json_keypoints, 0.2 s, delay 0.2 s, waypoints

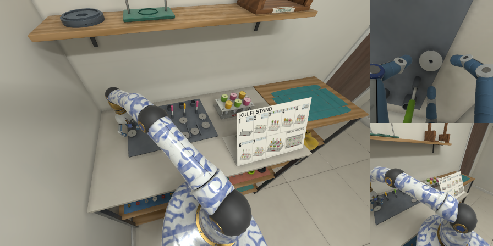R 610 323 67, -1 -1 -100, 14 99 -1, 74, tips 0 -45 147, 39 22 147, -39 23 147. Base. Head -14 50. Camera 15 133 764, 62 -15 -77, -23 -97 0
{"arm": {"points": [611.6, 323.3, 187.4, 603.7, 276.4, 67.7, 616.9, 369.0, 67.1], "thumb": [0.0, -44.9, 146.6], "index": [38.6, 22.1, 146.6], "middle": [-39.0, 22.7, 146.8]}, "base": [0.0, 0.0, 0.000], "head": [-0.237, 0.878]}

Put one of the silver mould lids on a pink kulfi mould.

{"arm": {"points": [611.6, 323.2, 180.2, 604.1, 277.3, 60.3, 617.1, 368.6, 60.0], "thumb": [0.0, -42.5, 146.6], "index": [36.7, 21.3, 146.6], "middle": [-37.1, 21.3, 146.8]}, "base": [0.0, -0.2, 0.000], "head": [-0.242, 0.872]}
